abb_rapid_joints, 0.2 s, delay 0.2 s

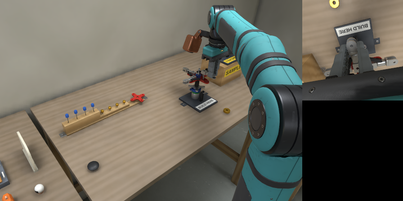R joints 42 -3 97 -1 88 -40, 476 -381 1018, -4 0 -100, 4 100 0, 17. Camera 0 378 1499, 60 -54 -59, -66 -76 2
MoveAbsJ [42.0,-2.6,96.5,-1.4,87.9,-39.6], vmax, fine, tool0;
g_MoveTo 17.2;

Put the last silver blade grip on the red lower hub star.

MoveAbsJ [42.2,-2.9,97.0,-1.2,87.2,-40.2], vmax, fine, tool0;
g_MoveTo 0.3;
